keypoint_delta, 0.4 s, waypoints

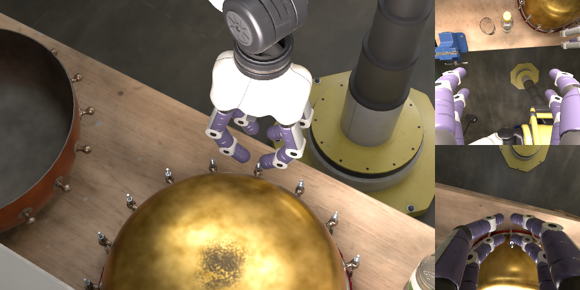R 41 1011 574, 0 100 -1, 96 0 -29, 14, tips 30 -20 235, 29 20 234, -29 21 235, -29 -20 235. L 416 701 489, 0 100 0, -81 0 58, 202, tips 29 117 235, 29 -117 235, -29 -117 235, -29 117 235. Camera 1101, -3 87 49, 100 3 0

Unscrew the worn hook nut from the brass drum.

R528500499497500502506500499t500500500i500500500m500498499r500500500 L499500499500501501500500501
